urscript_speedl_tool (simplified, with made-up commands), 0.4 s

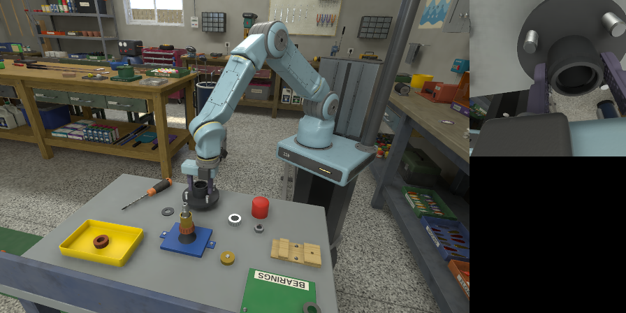R -67 446 635, 0 100 0, -97 0 23, 51. Camera 505, 1 46 89, 100 -3 0

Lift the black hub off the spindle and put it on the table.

speedl(in_tool([-0.002, 0.000, 0.055, 0.00, 0.00, 0.00]), a=5)
rq_move(108)
